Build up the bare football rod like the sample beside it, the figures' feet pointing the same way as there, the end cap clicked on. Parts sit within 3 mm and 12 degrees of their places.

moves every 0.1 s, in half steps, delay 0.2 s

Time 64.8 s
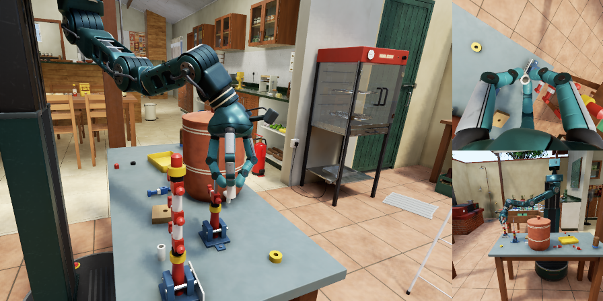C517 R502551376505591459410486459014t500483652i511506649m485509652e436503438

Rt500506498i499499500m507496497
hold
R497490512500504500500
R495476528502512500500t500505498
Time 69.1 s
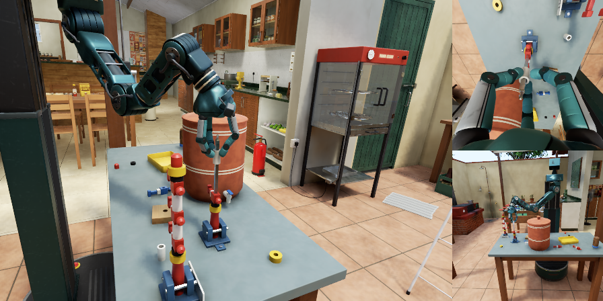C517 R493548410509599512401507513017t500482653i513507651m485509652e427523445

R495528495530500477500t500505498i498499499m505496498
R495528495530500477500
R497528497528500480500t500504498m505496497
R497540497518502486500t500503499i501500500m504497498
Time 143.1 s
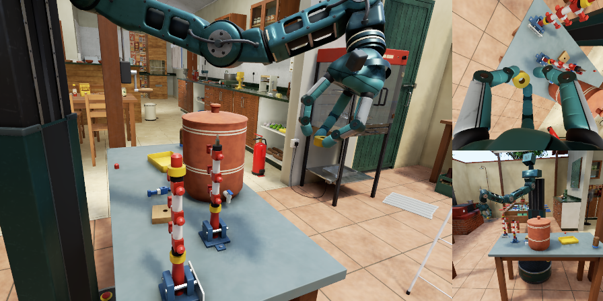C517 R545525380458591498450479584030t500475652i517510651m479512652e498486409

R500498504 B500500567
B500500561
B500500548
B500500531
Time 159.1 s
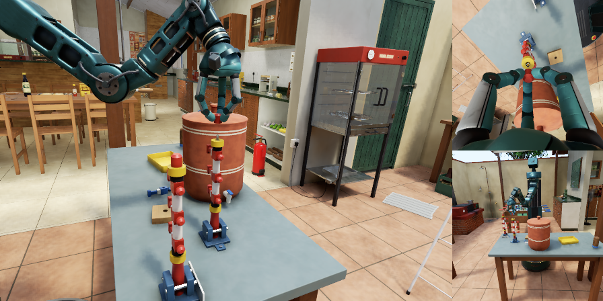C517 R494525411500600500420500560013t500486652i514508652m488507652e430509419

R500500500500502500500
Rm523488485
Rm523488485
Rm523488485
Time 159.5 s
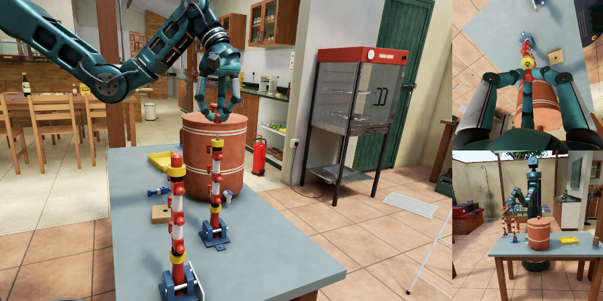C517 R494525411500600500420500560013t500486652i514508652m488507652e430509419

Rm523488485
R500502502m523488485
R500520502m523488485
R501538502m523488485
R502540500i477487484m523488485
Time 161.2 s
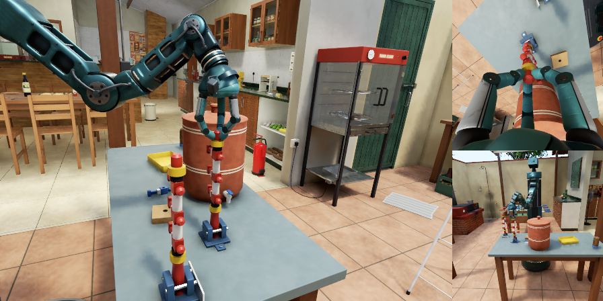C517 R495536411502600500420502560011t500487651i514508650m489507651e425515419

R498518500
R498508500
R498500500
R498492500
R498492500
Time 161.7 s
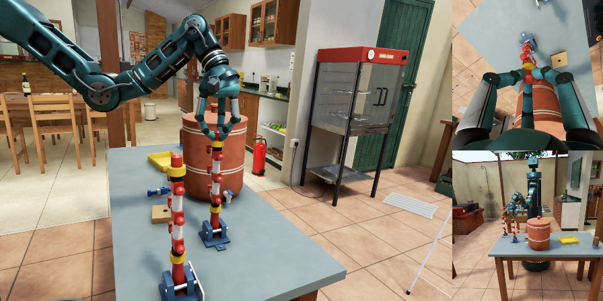C517 R495536411500600500420500560012t500487651i514508651m488507651e425515419

hold
hold
R498498500
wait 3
Rt500514492i481489488m520489487
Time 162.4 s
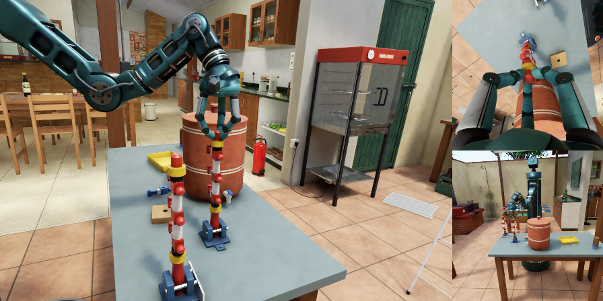C517 R495536411500600500420500560012t500487651i514508651m488507651e425514419

Rt500502499i496498499m504498499
Rt500499500i501500500m499500500
Rt500499500
Rt500499499i501501499m499501499
Rt500499499i502501499m499501499
Rt500497499i503502499m498501499
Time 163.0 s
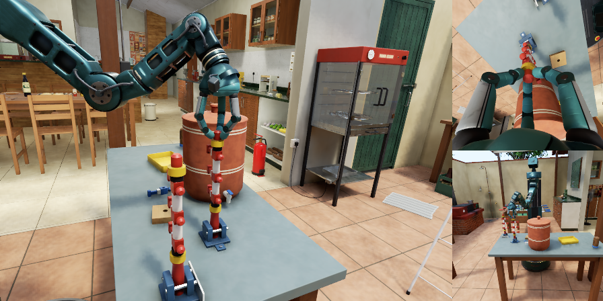C517 R495536411500600500420500560018t500484651i517510651m486508652e425514419

Ri502501500m498501500
Ri500500501
Rt500498501m497502501
R500492500t500496502i501501501m496502501
R500472500
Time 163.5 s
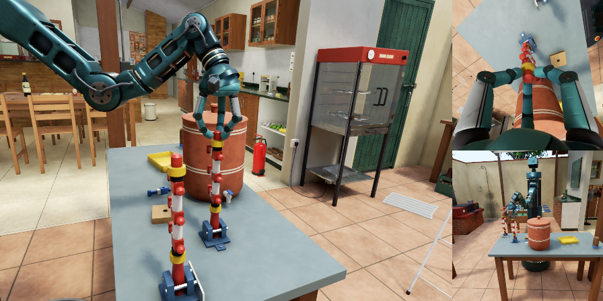C517 R494535411500600500420500560024t500480651i518511652m483510652e425514419

R501450496t500494501i505503501m495503501
R505432489t500490500i509505500m491505500
R507426479t500486500i513507500m487507500
R509424471t500483500i515509500m485509500
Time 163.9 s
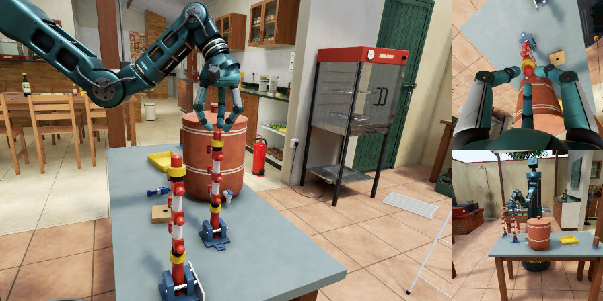C517 R495527410500600500420500560036t500473653i523513652m478513653e429510419

R510426465t500482500i516509500m484509500
R511428464t500482500i516509500m484509500
R510430465t500485500i514508500m485508500
R508432465t500490500
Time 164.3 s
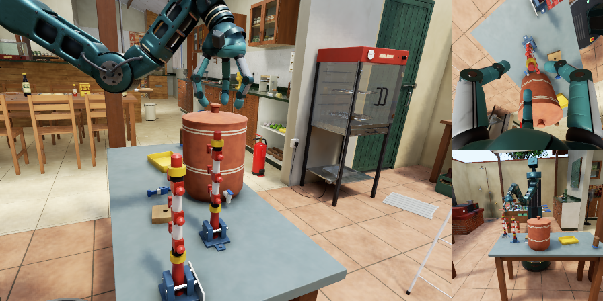C517 R497511404500600500420500560078t500451653i541524653m459523653e436500415

R507440471i505503500
R506456477
R505472487
hold
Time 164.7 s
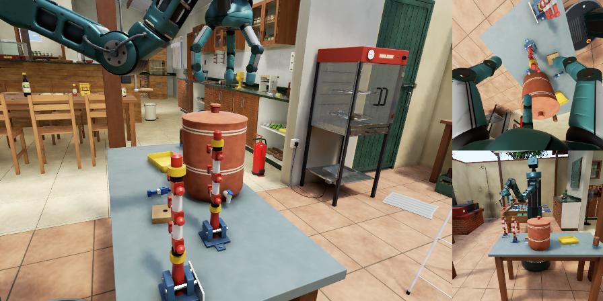C517 R499499397500600500420500560099t500442653i550529653m450529653e441491411

hold
hold
hold
hold
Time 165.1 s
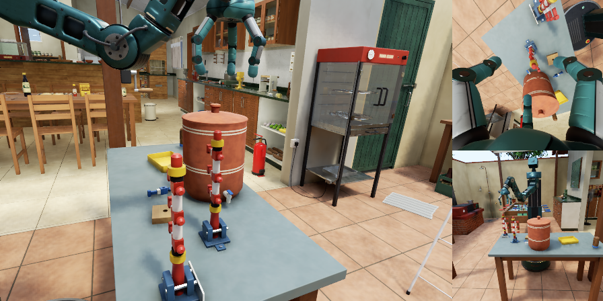C517 R499498397500600500420500560099t500442653i550529653m450529653e441489411

hold
hold
hold
hold
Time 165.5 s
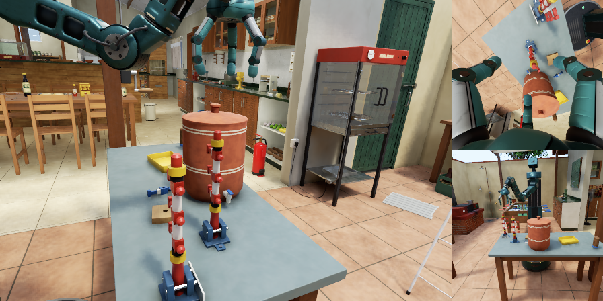C517 R499498397500600500420500560099t500442653i550529653m450529653e441489411

hold
hold
hold
hold
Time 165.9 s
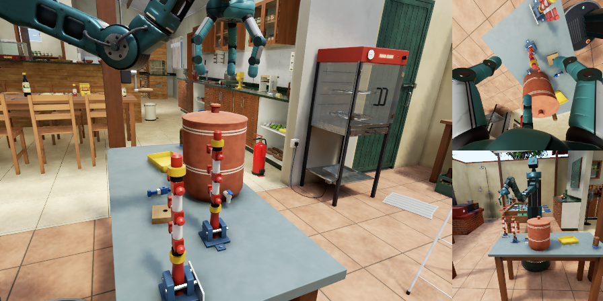C517 R499498397500600500420500560099t500442653i550529653m450529653e441489411

done
